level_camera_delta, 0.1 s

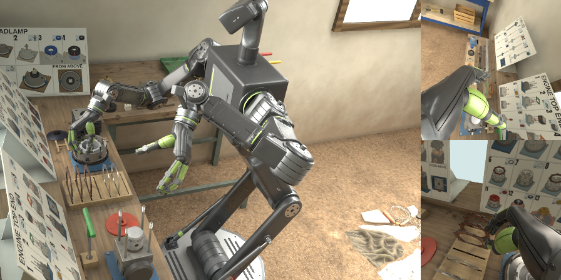R -295 1038 1349, 23 82 -52, -92 1 -39, 13, tips 15 33 125, 24 61 126, 6 61 125, -10 40 66, -21 39 59. L -44 756 933, -74 61 -29, -55 -29 78, 96, tips 15 12 123, 21 -106 124, 4 -106 125, -13 -107 122, -28 -104 102. Base. Camera 1186, 8 57 82, 99 -14 0

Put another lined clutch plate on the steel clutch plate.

R507519491501500499500t500500500m500500500r500500499l500500500 L500500500 B500500500
